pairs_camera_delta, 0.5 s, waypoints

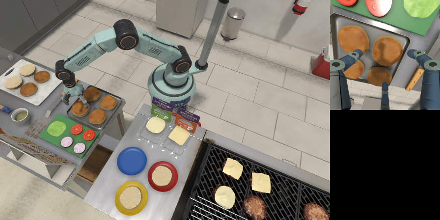R -498 -56 1229, -5 54 84, -79 -54 30, 113, tips 0 -65 147, 56 32 146, -56 32 146. Base. Camera 1121, 5 -54 -84

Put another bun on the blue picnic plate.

position x=-13 y=+28 z=+24 rotation rx=-0.1 ry=+0.1 rz=+0.4 grip=+1 thumb thumb_x=+0 thumb_y=+0 thumb_z=+0 index index_x=+0 index_y=+0 index_z=+0 middle middle_x=+0 middle_y=+0 middle_z=+0 | base forward=+0 left=+0 turn_left=+0.0
